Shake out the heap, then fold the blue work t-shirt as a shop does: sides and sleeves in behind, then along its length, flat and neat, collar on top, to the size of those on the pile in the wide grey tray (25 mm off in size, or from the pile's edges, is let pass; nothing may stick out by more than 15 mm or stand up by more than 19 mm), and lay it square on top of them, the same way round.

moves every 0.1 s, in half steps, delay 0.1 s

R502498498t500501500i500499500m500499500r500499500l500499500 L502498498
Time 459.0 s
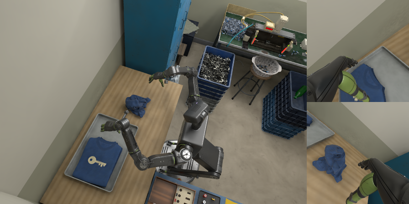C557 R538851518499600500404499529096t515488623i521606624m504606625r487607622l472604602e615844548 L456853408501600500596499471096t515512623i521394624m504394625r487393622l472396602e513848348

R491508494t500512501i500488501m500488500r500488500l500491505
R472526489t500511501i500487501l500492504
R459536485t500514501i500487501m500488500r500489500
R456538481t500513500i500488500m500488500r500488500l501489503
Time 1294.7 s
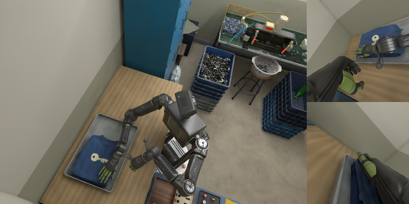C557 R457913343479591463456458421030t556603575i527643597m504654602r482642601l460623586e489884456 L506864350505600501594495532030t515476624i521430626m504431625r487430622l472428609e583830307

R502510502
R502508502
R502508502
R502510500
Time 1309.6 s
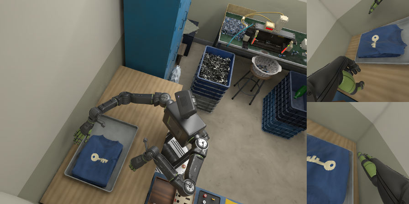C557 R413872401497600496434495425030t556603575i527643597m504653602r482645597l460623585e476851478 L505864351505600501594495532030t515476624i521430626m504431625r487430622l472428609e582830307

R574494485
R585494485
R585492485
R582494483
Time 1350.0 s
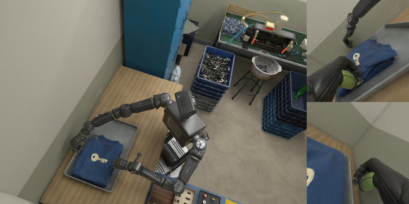C557 R391897382480595476440469427004t515537625i521556626m504556626r488557621l473559609e479854450 L472898359476597509590526465004t515463625i521444625m504443625r487443622l473441610e574857313

R506500501 L502500500
R505502503 L502504500
R508508501 L502508502
R506508501 L502510502
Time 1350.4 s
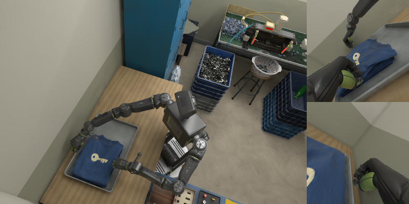C557 R391898382480595476440469427004t515537625i521556626m504556626r488557621l473559609e478853450 L472899359476597509590526465004t515463625i521444625m504443625r487443622l473441610e574858313

R506508501 L502510500
R506508501 L502508500
R504508501 L504508499
R506508501 L504510501
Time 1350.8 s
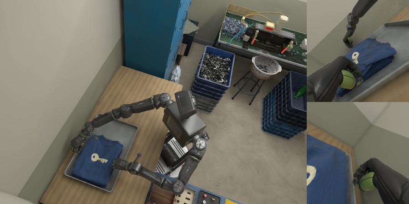C557 R391901382480595476440469426004t515537625i521556626m504556626r488557621l473559609e479854448 L472901359476597509590526465004t515463625i521444625m504443625r487443622l473441610e574859313

R506508501 L502510500
R505508503 L502508502
R506506501 L502508502
R508506501 L502510502
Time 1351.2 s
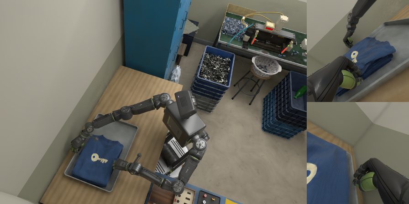C557 R391903382480595476440469426004t515537625i521556626m504556626r488557621l473559609e480854444 L472904359476597509590526465004t515463625i521444625m504443625r487443622l473441610e574861314

R509508503 L502510500
R509508503 L502508500
R509508503 L502508502
R509504503 L502506502
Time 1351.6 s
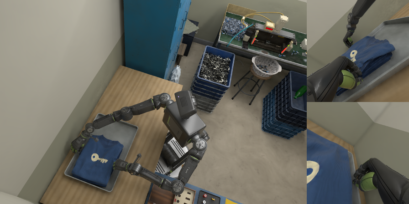C557 R391906382481595476440469426004t515537625i521556626m504556626r488557621l473559609e481855444 L472906359476597510590526465004t515463625i521444625m504443625r487443622l473441610e574862314

hold
hold
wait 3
R506496501 L498498502
R508496499 L494498503
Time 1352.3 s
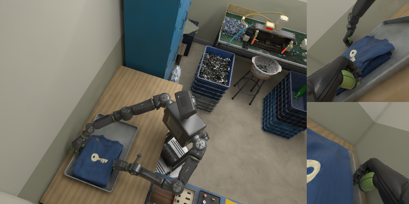C557 R391906382481595476440469426004t515537625i521556626m504556626r488557621l473559609e481856445 L472907359476597509590526465004t515463625i521444625m504443625r487443622l473441610e574862314

R512494498 L494498503500498502500
R514496499 L494498503
R514498499 L495498505
R512496498 L494496503
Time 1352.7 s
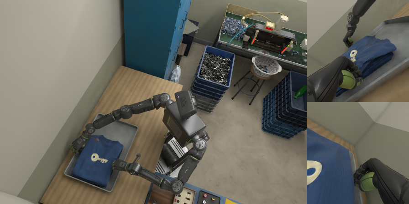C557 R393906381480595476440469426004t515537625i521556626m504556626r488557621l473559609e479857451 L470907360475596509590526466004t515463625i521444625m504443625r487443622l473441610e573863315

R514496498 L494496501
R512496498 L494498501
R508496501 L498498502
hold
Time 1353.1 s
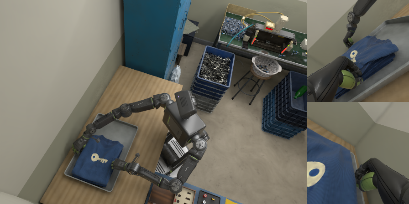C557 R394906381480595476440469426004t515537625i521556626m504556626r488557621l473559609e478858453 L468907360475596509590526466004t515463625i521444625m504443625r487443622l473441610e571863316

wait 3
R506496499
hold
R506496501
hold
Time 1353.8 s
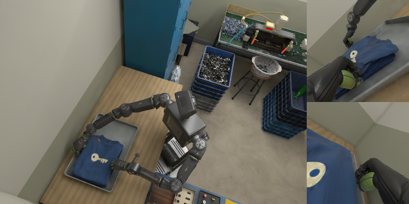C557 R394906380481595476440469427004t515537625i521556626m504556626r488557621l473559609e478858453 L468907360475596509590526466004t515463625i521444625m504443625r487443622l473441610e571863316

R506496501
hold
hold
R497494505 L510498498
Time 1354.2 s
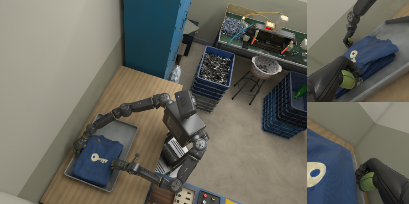C557 R394906380480595476440469426004t515537625i521556626m504556626r488557621l473559609e478858454 L468907360475596509590526466004t515463625i521444625m504443625r487443622l473441610e571863316

R491494508 L515498495500502500500
R493494505 L519498494
R497496505502498502500 L519496494
L513498496500500498500
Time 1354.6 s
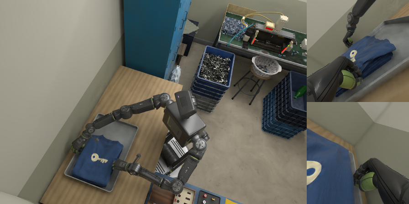C557 R391906381480595476440469426004t515537625i521556626m504556626r488557621l473559609e480856446 L472907359475596510590526465004t515463625i521444625m504443625r487443622l473441610e574863314

R506496501500500500500 L506498499
hold
hold
hold
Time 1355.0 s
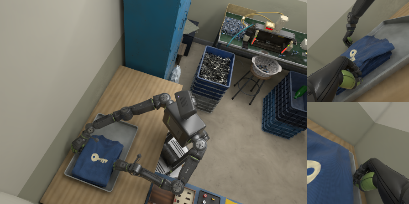C557 R391906381481595476440469426004t515537625i521556626m504556626r488557621l473559609e481856445 L472907359476597510590525465004t515463625i521444625m504443625r487443622l473441610e574862314

hold
L500500502497500496500
L498502502495500493500e483486507
L499504504494500491500
L500504502496500491500
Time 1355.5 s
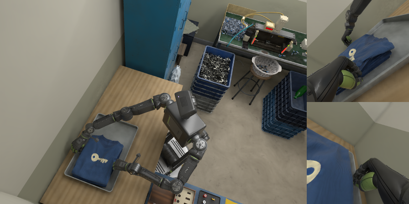C557 R391906381481595476440469426004t515537625i521556626m504556626r488557621l473559609e481855444 L472908359481598507591520464004t515463625i521444625m504443625r487443622l473441610e572860315

hold
L502498502
R507496503
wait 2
L498498502
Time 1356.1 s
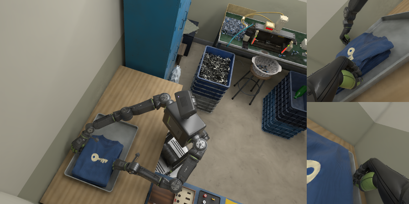C557 R391906381480595476440469426004t515537625i521556626m504556626r488557621l473559609e481855444 L472908359483598506592518464004t515463625i521444625m504443625r487443622l473441610e571860316

L494498503
R506496501 L494498503500500498500
L494498503
L495498505
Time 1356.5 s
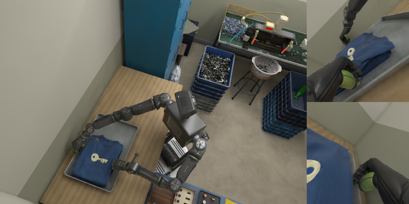C557 R391906381480595476440469426004t515537625i521556626m504556626r488557621l473559609e481855444 L470908360484599506592517464004t515463625i521444625m504443625r487443622l473441610e569860317

L494498503
L494496503
L494496503
hold
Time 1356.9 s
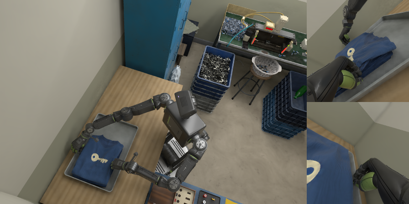C557 R391906381480595476440469426004t515537625i521556626m504556626r488557621l473559609e481855443 L468908361484599506592517464004t515463625i521444625m504444625r487443622l473441610e567860318

hold
hold
R507480503e491500528 L508498499
R505464505e485494543 L513496496500498500500
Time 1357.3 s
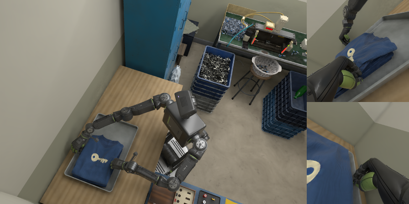C557 R391905381480595476440469426004t515537625i521556626m504556626r488557621l473559609e480855446 L468908360484599506592517464004t515463625i521444625m504444625r487443622l473441610e568860318

R505458507 L517496495
R507460505 L517496495
R507474503
hold
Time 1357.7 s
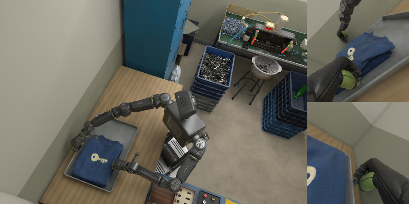C557 R391898382480595476440469426004t515537625i521556626m504556626r488557621l473559609e478852452 L471908360484599506592517465004t515463625i521444625m504444625r487443622l473441610e570860316

L502498500
hold
R506494501 L504494499
R507482503 L504476499500500502500
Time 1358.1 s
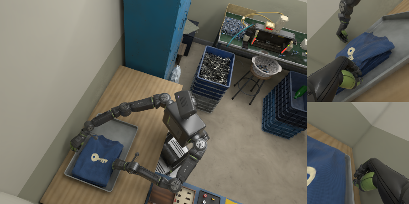C557 R391898382481595476440469426004t515537625i521556626m504556626r488557621l473559609e478852452 L471908360484599506592517465004t515463625i521444625m504444625r487443622l473441610e570860316

R509472504500502500500 L504454499
R509466506 L506442499
R512466508t500496500i500504500m500504500r500504500l500504500 L508442501t500504500i500495501m500496500r500496500l500496500
R516466509502500498500t500487500i500513500m500512499r500509500l500508500 L516446497500492498500t500513500i500487501m500488500r500488500l500490500e503468491
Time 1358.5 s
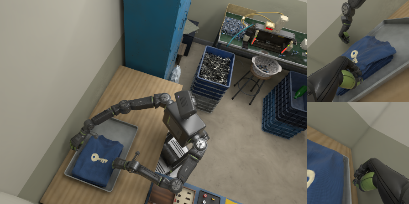C557 R392892383480595477439469427005t515537625i521557626m504557626r488558621l473560609e476850458 L472897359483598506592518465006t515464625i521443625m504443625r487442622l473440610e570855315

R523468514503500495500m500512500r500509500l500508500 L528448495501482494500i500488500m500488500e512462486
R528468517505500495500m500509500r500509500l500509500 L535450492499476492500r500492500l500492500
R528468519507502495500 L535452494499474492500l500495500
R526470520507502493500 L535452494499474492500
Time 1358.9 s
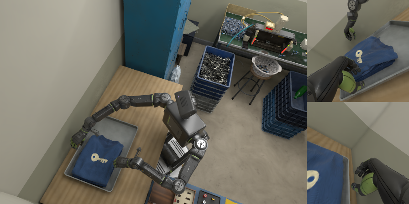C557 R397886387484597480438475426029t515525625i521569626m504569625r488569621l473570609e475845466 L478887358488599503597513480029t515475625i521431625m504431625r487431622l473429610e573847312

R526470520507500493500 L535450492499474492500
R526470518507500495500 L535450492499476492500
R526468518507502495500t500496500i500504500m500503500r500504500l500504500 L535452492498476490500t500503500i500496500m500496500r500496500l500497500
R528472519507502493500t500487500i500513500m500512500r500512500l500510500 L537460493501476492500t500513500i500487500m500487500r500488500l500490500
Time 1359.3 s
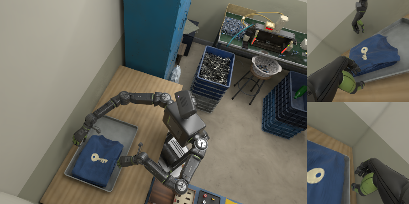C557 R402880391488598486436481425031t515524625i521570626m504570625r488571621l473572609e475840472 L485877356493600500600507499031t515476625i521430625m504430625r487430622l473427610e575840310

R530476519507500495500m500512500r500512500 L539468493501478492500
R528480521507500495500l500507500 L541472491501480492500r500492500l500492499
R528480519507500495500l500505500e503478518 L541472493501480494500l500496499
R528480519505502495500 L541472493501480494500e511476496
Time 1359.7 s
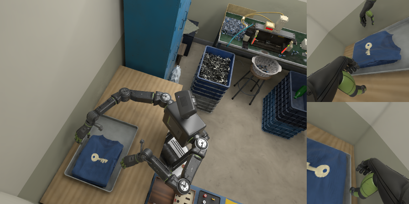C557 R407876396492599491435488425055t515512625i521582626m504582625r488582621l473583609e475836478 L494870354498600500599502515055t515488625i521418625m504418625r487419622l473417609e577836309

R530478519505502493500 L543472490501480492500l500499500e513470496
R528478519505502493500 L541472491501480492500
R528482517507500495500 L539476493503480491500
R519488513 L526482495501486496500
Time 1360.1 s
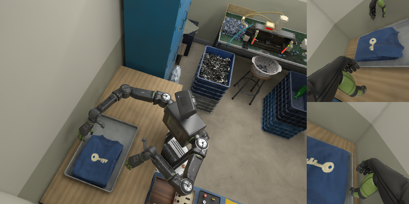C557 R413872401496600495434494425055t515512625i521582626m504582625r488582621l473585609e476832482 L502865353504600502595496530056t515489625i521418625m504418625r487418622l473416609e580830308

hold
hold
hold
hold
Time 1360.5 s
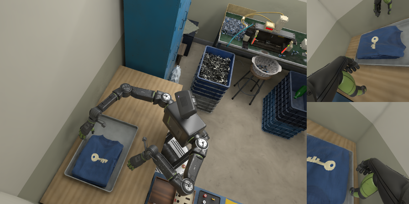C557 R413871401496600496434494425055t515512625i521582626m504582625r488582621l473585609e476832483 L503864353505600502594495532056t515489625i521418625m504418625r487418622l473416609e580830308

hold
R502496500
L504498499
R502498498
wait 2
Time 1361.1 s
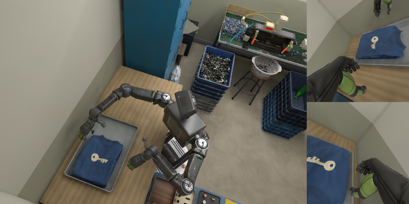C557 R413871401496600496434494425055t515512625i521582626m504582625r488582621l473585609e476832483 L504864353505600502595495532056t515489625i521418625m504418625r487418622l473416609e581830308

R532492519500502500500t500496500i500504500m500504500r500504500l500504500 L507496503t500505500i500495500m500495500r500494500l500495500
R562486538502504498500t500484500i500516500m500516500r500516500l500511497 L511494504t500517500i500483500m500483500r500482500l500485496
R574482548502506498500t500477499i500520500m500523500r500521500l500515494 L514492508t500521499i500480500m500477500r501479500l499481493
R576484547502506498500t500481498r500516500l500514494 L514492508500498500500t500517498
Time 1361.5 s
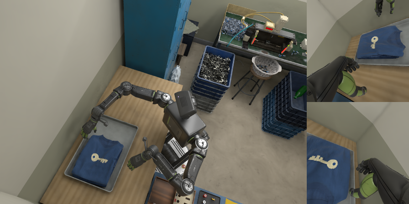C557 R421870406497600497432495426075t515502625i521592626m504592626r488593622l472592608e479832494 L505864353504600502595495532078t515500625i521407626m504407626r487406622l472406607e581829308

R573484544i500508498m500510499l499510495 L513494506i500493499r500491499
R571486542502504498500i500504498r500505500 L513496504t500503499i500497499l500498499
R571486544502506498500r500503500 L513496504
R573484544502506498500l500502499 L513494504500498500500
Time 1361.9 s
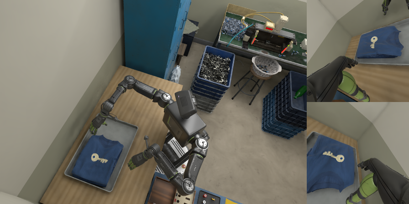C557 R436867417497600497430496429096t515488623i521602626m504606625r487606622l472602603e484832507 L507863355505600502594495533096t515512623i521396625m504394625r487394621l471396602e581829308

R573484544502504498500e532496553 L513494506
R573484544502504498500i500504499 L513494506
R571484544502504498500 L513496504
R571484544502504498500 L513496504
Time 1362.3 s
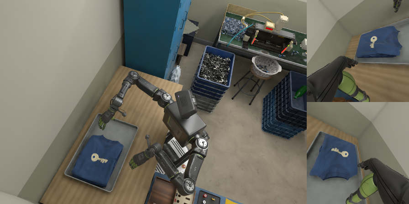C557 R451864427498600498427497432096t515488623i521604625m504606625r487607622l472604602e491832519 L509862356505600502594495534096t515512623i521396625m504394625r487394621l472395602e582828308

R571484544502504498500 L511494506500498500500
R571486544502506498500 L511494506
R571486544502506498500 L513494506
R573484544502504498500 L513494504
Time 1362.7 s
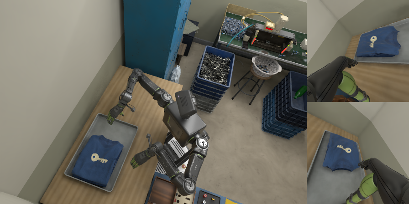C557 R466862437498600499424498435096t515488623i521606624m504606625r487607622l472605602e499835528 L511861357505600502594495535096t515512623i521396625m504394625r487394621l472395602e582827308

R573484542502504498500 L513494504
R568486541504504497500 L513494504502498500500
R541490525 L509496503
R516494507
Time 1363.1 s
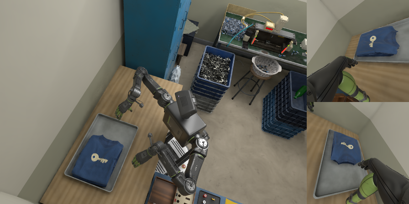C557 R480859446499600500422499437096t515488623i521606624m504606625r487607622l472605602e506838534 L513860358505600502593495536096t515512623i521396625m504394625r487394621l472395602e582827308

R502498498500500498500
hold
hold
hold
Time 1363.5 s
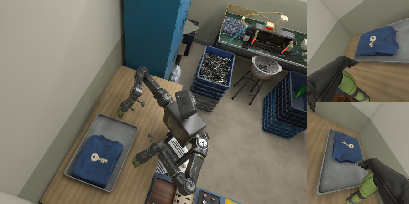C557 R481859446500600500422500437096t515488623i521606624m504606625r487607622l472605602e506838534 L513860358505600502593495536096t515512623i521396625m504394625r487394621l472395602e582827308

hold
hold
hold
hold
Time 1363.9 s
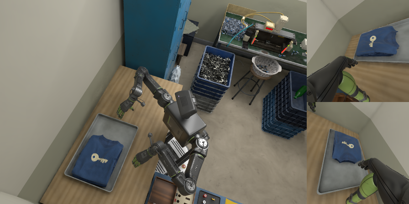C557 R481859446500600500422500437096t515488623i521606624m504606625r487607622l472605602e506837534 L513860358505600502593495536096t515512623i521396625m504394625r487394621l472395602e582827308

hold
hold
hold
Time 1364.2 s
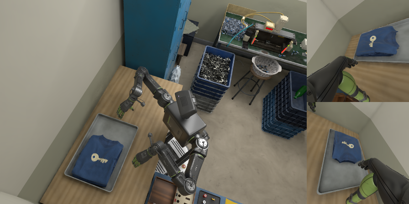C557 R481859446500600500422500437096t515488623i521606624m504606625r487607622l472605602e506837534 L513860358505600502593495536096t515512623i521396625m504394625r487394621l472395602e582827308

hold
hold
hold
hold
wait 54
done
